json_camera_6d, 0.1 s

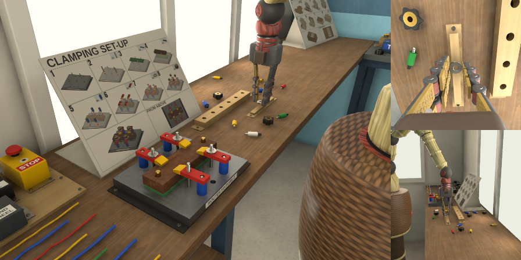R 220 -110 1047, 0 87 50, -81 -29 52, 22. Base. Camera 460, -1 -87 -49
{"arm": {"position": [0.220, -0.110, 1.047], "rotation": [-0.593, 0.401, -0.698, -0.805, -0.290, 0.517], "gripper": 0.022}, "base": [0.000, 0.000, 0.000]}

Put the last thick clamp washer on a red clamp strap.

{"arm": {"position": [0.209, -0.135, 1.013], "rotation": [-0.592, 0.401, -0.699, -0.806, -0.288, 0.518], "gripper": 0.013}, "base": [0.000, 0.000, 0.000]}
